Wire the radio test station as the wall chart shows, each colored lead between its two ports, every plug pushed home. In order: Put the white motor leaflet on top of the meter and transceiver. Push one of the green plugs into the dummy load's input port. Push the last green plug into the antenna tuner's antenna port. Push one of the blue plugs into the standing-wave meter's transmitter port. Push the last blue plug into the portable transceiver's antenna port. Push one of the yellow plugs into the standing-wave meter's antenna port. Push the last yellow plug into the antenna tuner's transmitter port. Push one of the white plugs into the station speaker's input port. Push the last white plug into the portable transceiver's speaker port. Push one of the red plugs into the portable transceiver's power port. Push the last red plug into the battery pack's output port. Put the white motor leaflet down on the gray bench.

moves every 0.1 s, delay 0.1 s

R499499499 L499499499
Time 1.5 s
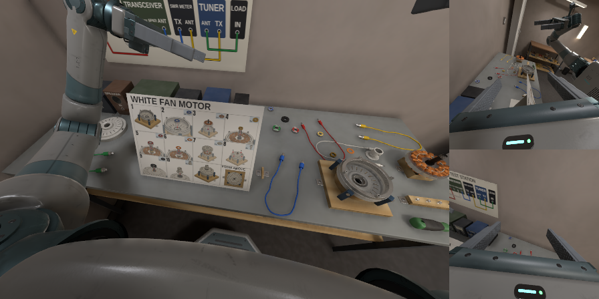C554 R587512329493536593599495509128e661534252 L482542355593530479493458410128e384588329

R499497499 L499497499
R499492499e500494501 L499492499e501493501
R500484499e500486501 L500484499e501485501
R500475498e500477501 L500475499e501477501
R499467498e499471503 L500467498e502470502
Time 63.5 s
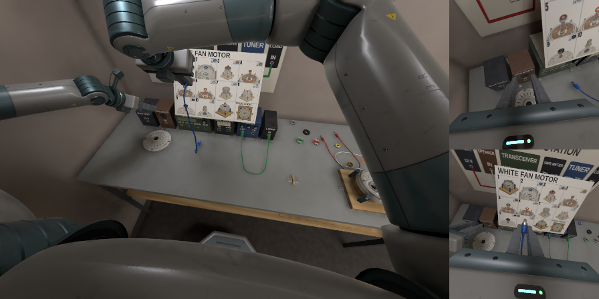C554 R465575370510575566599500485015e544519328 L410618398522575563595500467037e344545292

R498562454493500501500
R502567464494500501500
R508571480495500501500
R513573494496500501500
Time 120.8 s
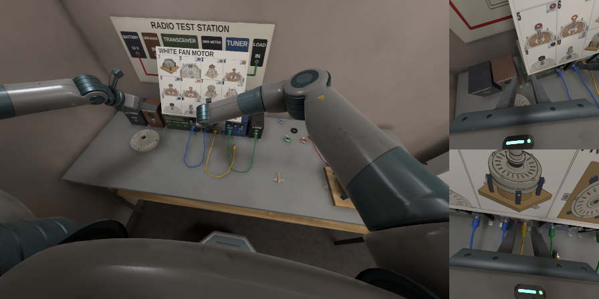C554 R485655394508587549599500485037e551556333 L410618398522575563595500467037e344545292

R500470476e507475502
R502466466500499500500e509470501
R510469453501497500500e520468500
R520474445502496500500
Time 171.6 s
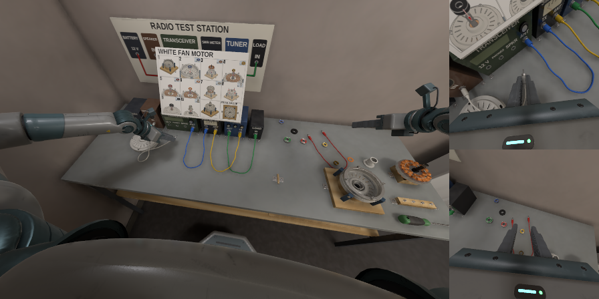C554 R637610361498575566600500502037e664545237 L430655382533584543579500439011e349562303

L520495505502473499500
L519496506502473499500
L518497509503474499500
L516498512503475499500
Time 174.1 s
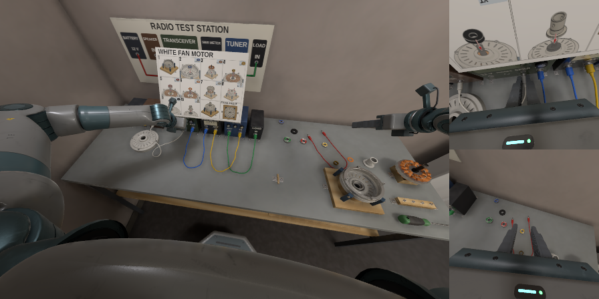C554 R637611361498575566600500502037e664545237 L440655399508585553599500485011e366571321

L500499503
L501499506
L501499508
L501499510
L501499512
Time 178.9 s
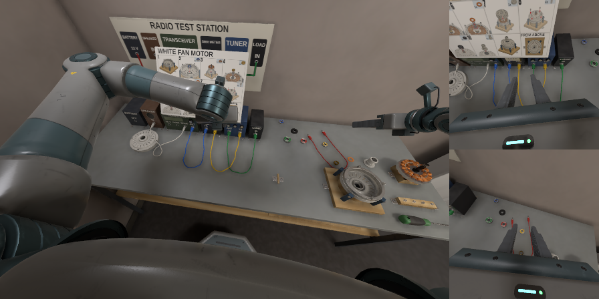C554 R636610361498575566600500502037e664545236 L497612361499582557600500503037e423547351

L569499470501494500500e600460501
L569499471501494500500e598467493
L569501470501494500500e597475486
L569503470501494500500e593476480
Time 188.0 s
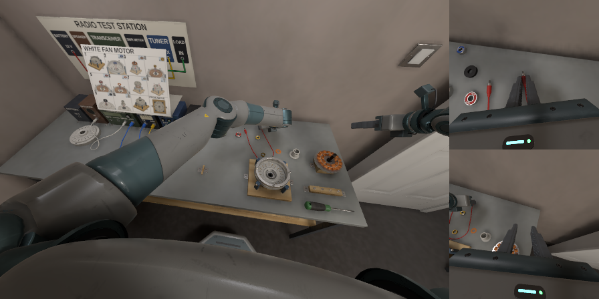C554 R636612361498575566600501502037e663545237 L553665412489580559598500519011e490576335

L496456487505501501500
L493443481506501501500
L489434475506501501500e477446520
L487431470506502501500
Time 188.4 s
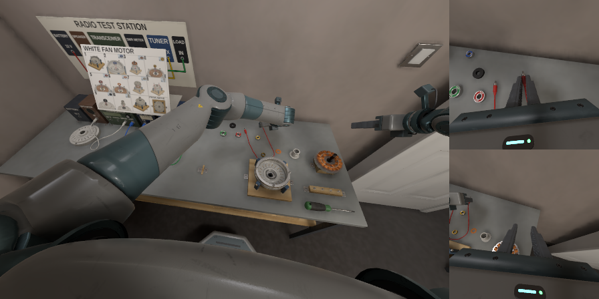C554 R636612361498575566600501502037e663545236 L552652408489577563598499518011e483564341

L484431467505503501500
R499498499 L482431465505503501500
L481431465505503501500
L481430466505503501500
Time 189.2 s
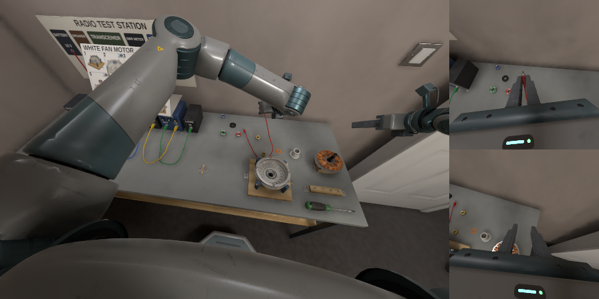C554 R636611361498575566600501502037e663545237 L542610390493568572599499511011e467529346

L480424507506504501500
L480426516506504501500
L481427525505504501500e471461493
L482429530505504500500e472464492
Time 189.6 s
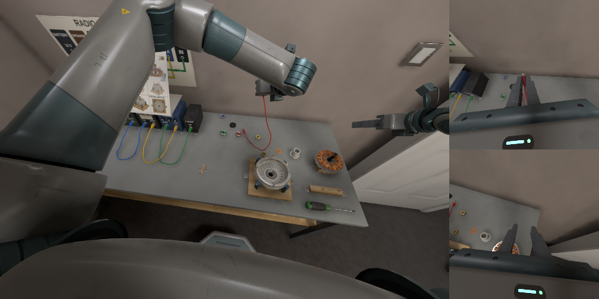C554 R636610361498575566600501502037e663545237 L536587393495564577600500507011e457515345

L482430533505504500500e473466491
L483431533505503500500
L484432531505503500500
L487435527505503500500
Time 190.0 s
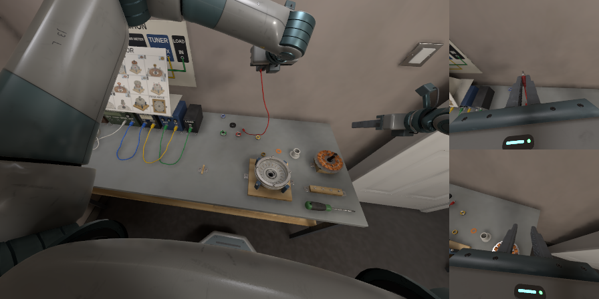C554 R636611361498575566600501502037e664545237 L531566403498560580600500503011e449505342

L490440520504503500500
L494445512502503500500
L497450504501503500500
L498455496e496480489
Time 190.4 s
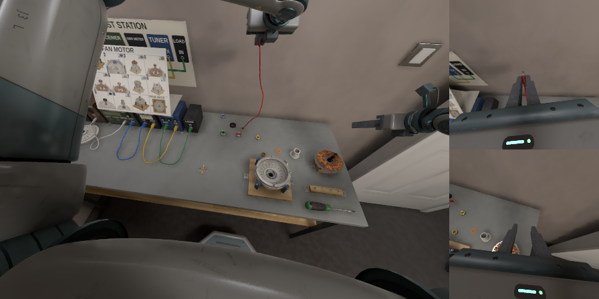C554 R636611361498575566600501502037e664545236 L529548409500558582600500500011e445498339

L498456490501502500500e497479488
L498454484501502500500e496477486
L497452479500503500500e494477485
L497452475500503500500e493477484
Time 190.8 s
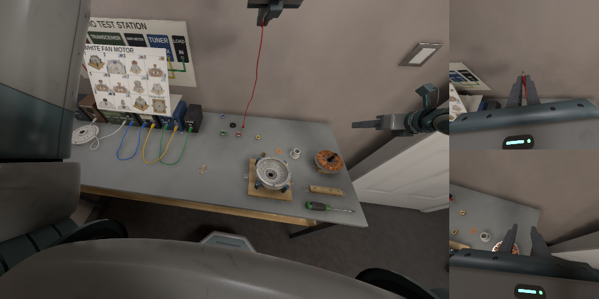C554 R636611361498575566600501502037e664545236 L529534407502557582600500497011e443491335

L497455473500503500500e493478485
L496461472500503500500e493480486
L496471472500503500500
L496480472500503500500
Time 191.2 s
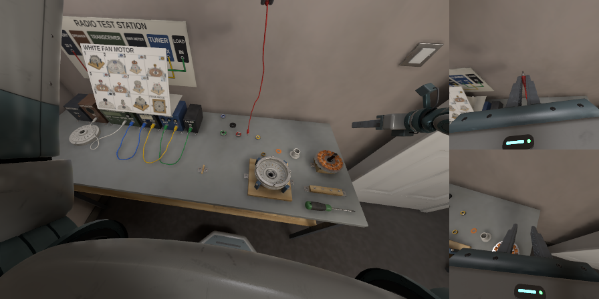C554 R636611361498575566600501502037e664545237 L528521399505557582600500494011e440484330

L497489472500503500500
L497494471500503500500
L497497471500503500500
L496499472499503500500
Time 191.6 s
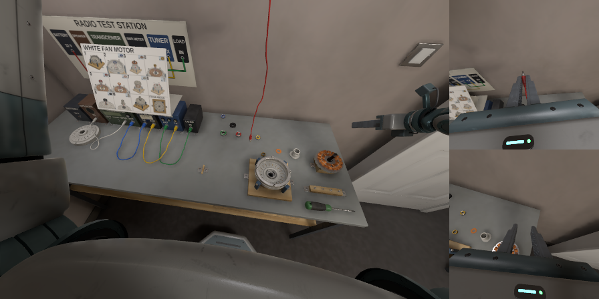C554 R636611361498575566600501502037e664545237 L528518390508557582600500491011e437482328

L497499474499503500500
L497499477500503500500
L498499481500503500500
L498499486
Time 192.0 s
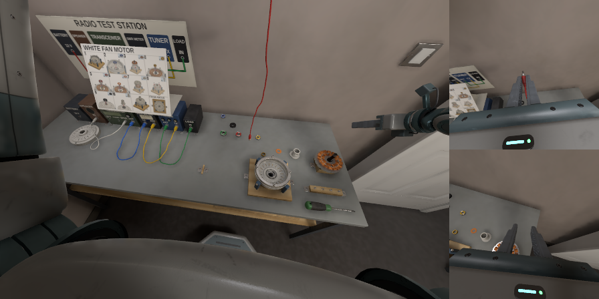C554 R636611361498575566600501502037e664545237 L527518383510557581599500487011e435480327

hold
L498499495
hold
hold
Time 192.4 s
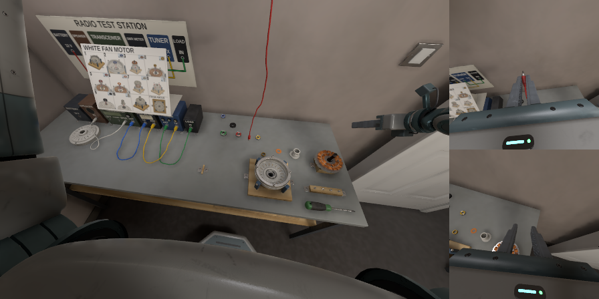C554 R636611361498575566600501502037e664545237 L527518380512557581599500486011e434480326

hold
hold
hold
L498499498
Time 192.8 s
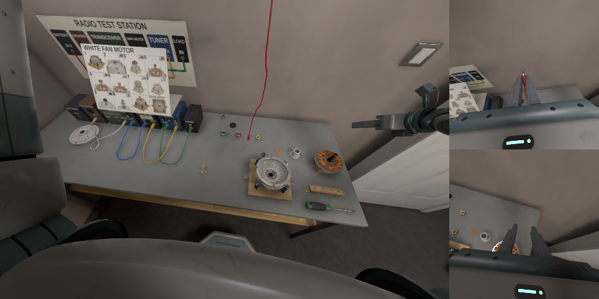C554 R636611361498575566600501502037e664545237 L527518380512557581599500486011e434480326

hold
hold
hold
hold
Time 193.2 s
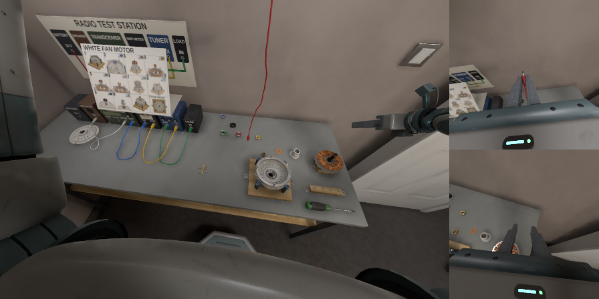C554 R636611361498575566600501502037e664545237 L527518380512557581599500486011e434480326

hold
hold
hold
hold
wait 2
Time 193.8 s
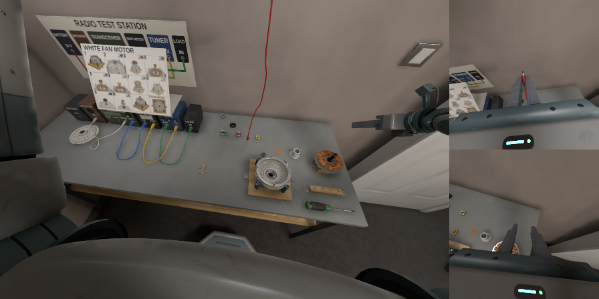C554 R636611361498575566600501502037e664545237 L527518380512557581599500486011e434480326

B500502500
B500509500
B500519500
B500531499
B500541499
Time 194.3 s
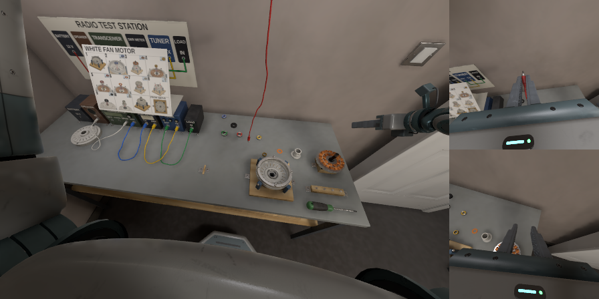C554 R635611362498575566600501502037e660544238 L527518380511557581599501486011e430480327

B499551500
B499558500
B499563500
B500566499
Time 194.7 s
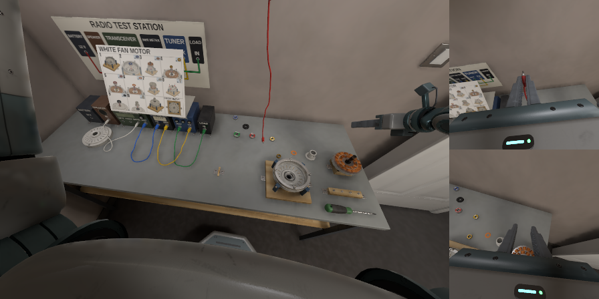C554 R636611361498575566600500503037e660544237 L526518380512557581599500486011e430480327

B500569500
B500570499
B499568500
B499564500
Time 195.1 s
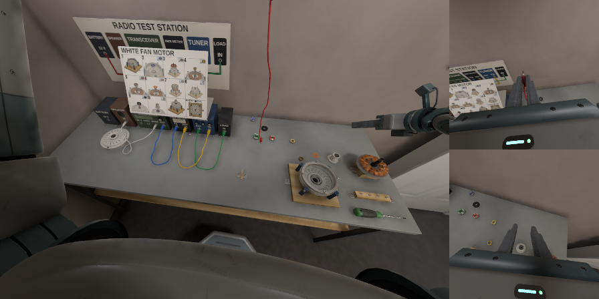C554 R636611361498575566600501502037e660545237 L527518380512557581599500486011e430480326

B499559500
B500552499
L501499499500500500500 B500544499
B500535500
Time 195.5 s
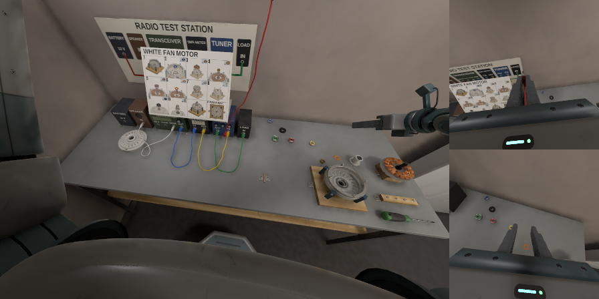C554 R637611361498575566600500502037e663545237 L528518380512557581599500486011e433480327

B500524500
B500513500
L502499497
hold
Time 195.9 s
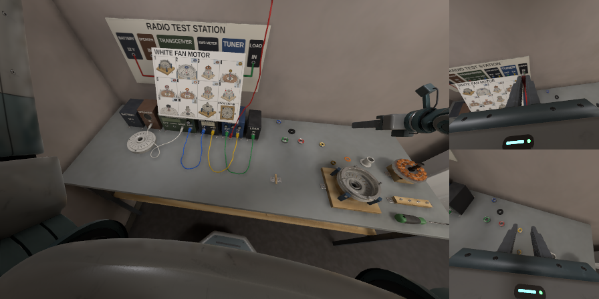C554 R637611361498575566600500502037e665545236 L527518380512557581599499486011e435480326

hold
hold
hold
hold
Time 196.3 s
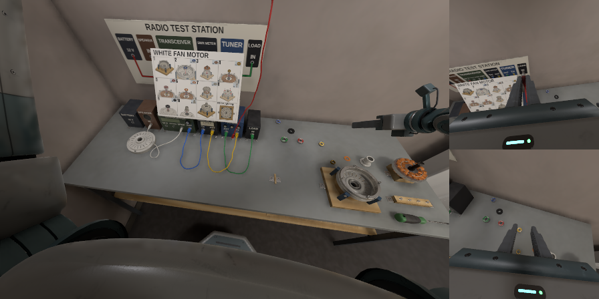C554 R636611361498575566600501502037e663545237 L527518380512557581599500486011e433480326

hold
hold
hold
hold
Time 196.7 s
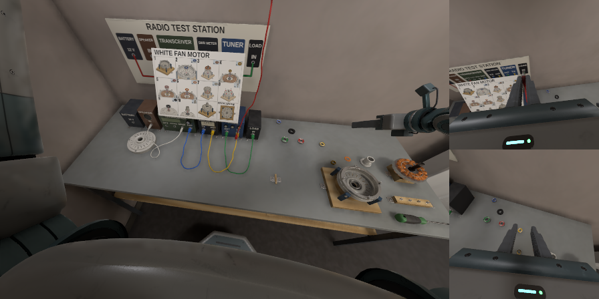C554 R636611361498575566600500502037e664545237 L527518380512557581599500486011e434480326

hold
hold
hold
hold
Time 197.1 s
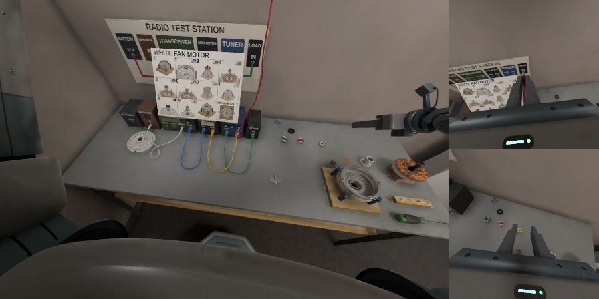C554 R636611361498575566600501502037e664545237 L527518380512557581599500486011e434480326

hold
hold
hold
hold
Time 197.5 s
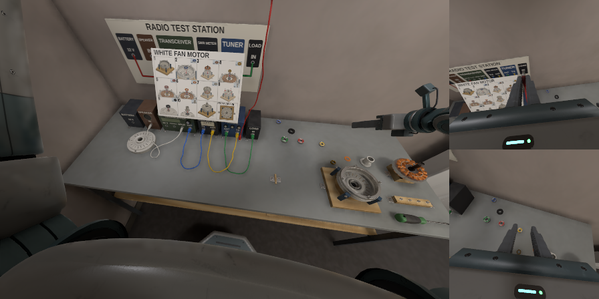C554 R636611361498575566600501502037e664545237 L527518380512557581599500486011e434480326

hold
hold
hold
hold
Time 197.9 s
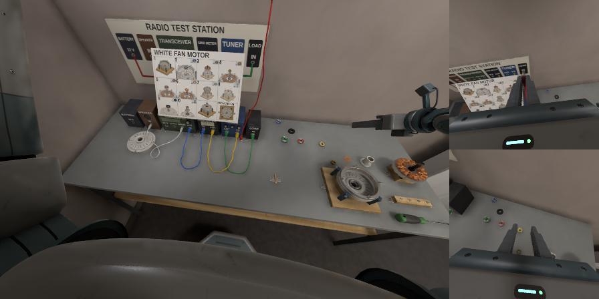C554 R636611361498575566600501502037e664545237 L527518380512557581599500486011e434480326

hold
hold
hold
hold
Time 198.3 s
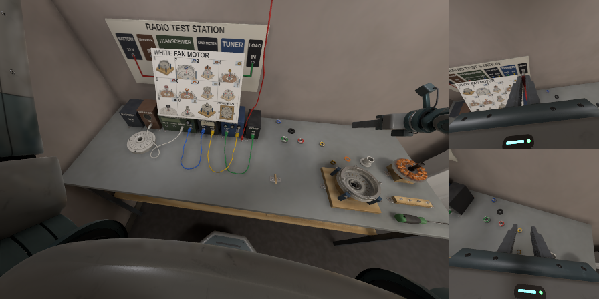C554 R636611361498575566600501502037e664545237 L527518380512557581599500486011e434480326

hold
hold
hold
hold
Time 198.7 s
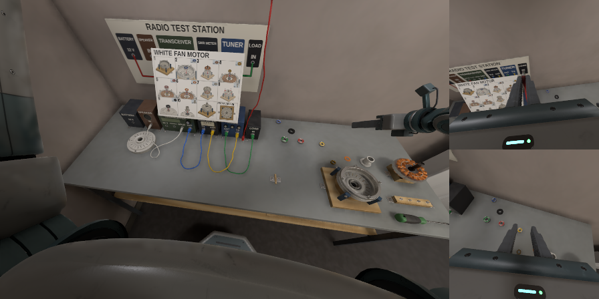C554 R636611361498575566600501502037e664545237 L527518380512557581599500486011e434480326

hold
hold
hold
hold
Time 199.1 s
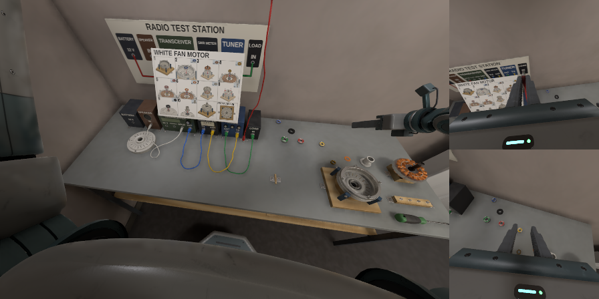C554 R636611361498575566600501502037e664545237 L527518380512557581599500486011e434480326

hold
L496491499
L492484500
L486480500
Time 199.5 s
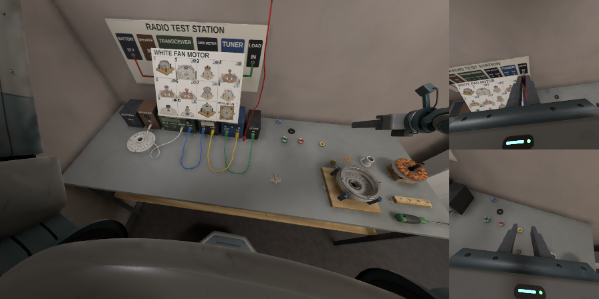C554 R636611361498575566600501502037e664545237 L527517380512557581599500486011e433479326

L481482501
L476487502
L471492503
L466496503
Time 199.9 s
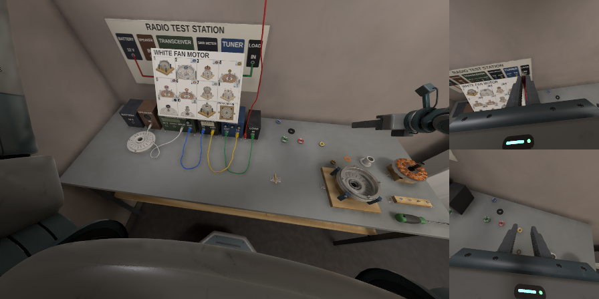C554 R636611361498575566600501502037e664545237 L522512381512557581599500486011e427479325

L461498504
L456499504e461507497
L451499505e456508495
L445499506
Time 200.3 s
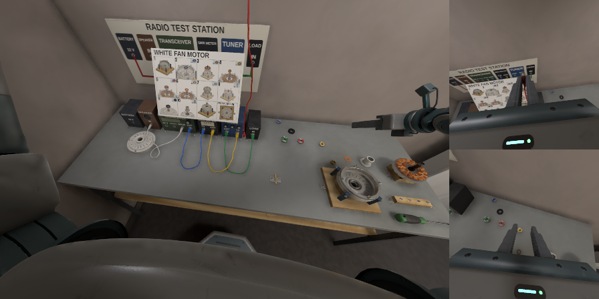C554 R636611361498575566600501502037e664545237 L510512382512557581599500486011e415481324

L440499507
L435500508
L431500508e441521487
L428500508e439523483
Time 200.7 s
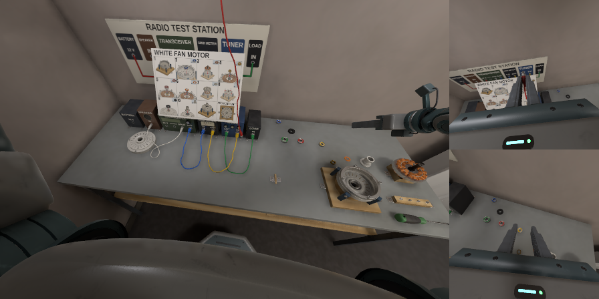C554 R636611361498575566600501502037e664545237 L493512385512557581599500485011e398486321

L426499508e440525481
L425499508e442527479
L426499509e444529478
L426500509e447530476
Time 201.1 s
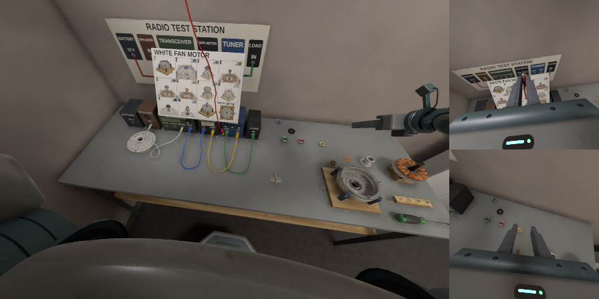C554 R637611361498575566600501502037e664545237 L471511388512557581599500485011e379494314

L426500509
L425500509
L426499509
L426499509e460532473
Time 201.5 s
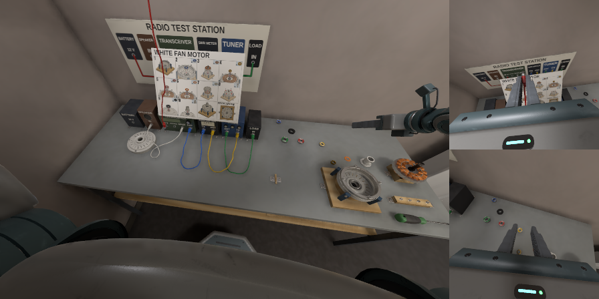C554 R637611361498575566600501502037e664545237 L448512391512557581599500485011e364504307

L426499508e464530473
L426500508e467529472
L426499508
L426500509
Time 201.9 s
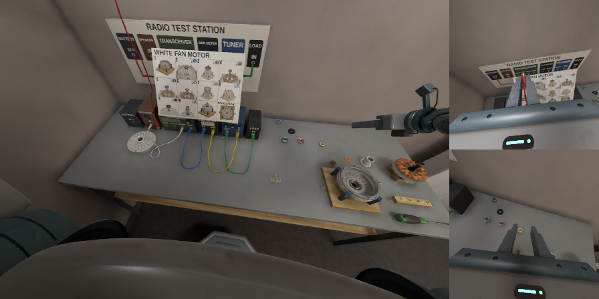C554 R637611361498575566600501502037e664545237 L426512394512557581599500485011e353513298

L426499509
L426499509
L426499508
L426499508500499501500e486517482
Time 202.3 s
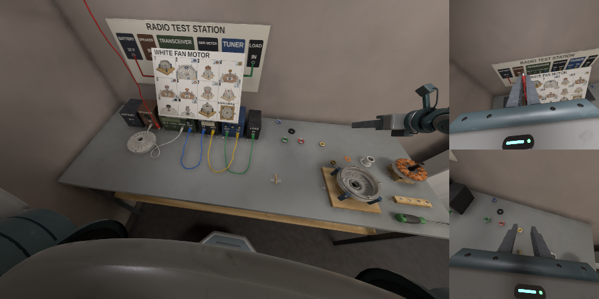C554 R637611361498575566600500502037e664545237 L404511398512557581599499485011e347522291

L427499508e488515483
L430499508e491511487
L434500508e493511490
L439502507e494510491
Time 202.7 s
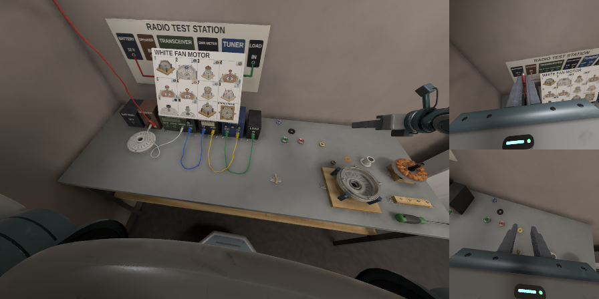C554 R637611361498575566600500502037e664545237 L382512401512558581599500486011e343526287

L444505506
L449512505
L454519505
L459530504
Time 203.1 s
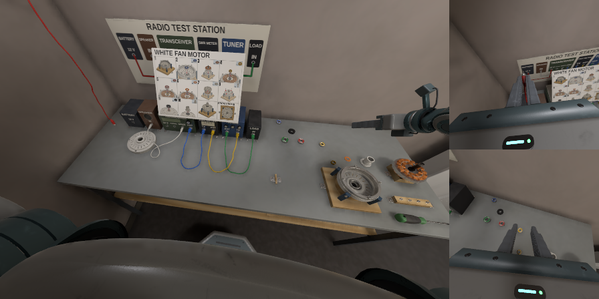C554 R637611361498575566600500502037e664545237 L365514403512557581599500486011e341529284

L464538504
L470545502
L475549502
L481551501
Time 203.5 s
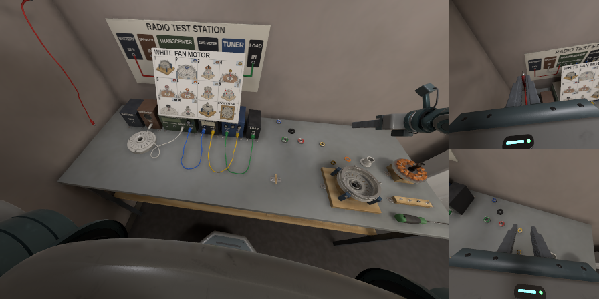C554 R637611361498575566600500502037e665545237 L354526405511557581599500486011e339536280

L486552499
L491553494497500500500
L494555486494500500500
L495555472491501501500
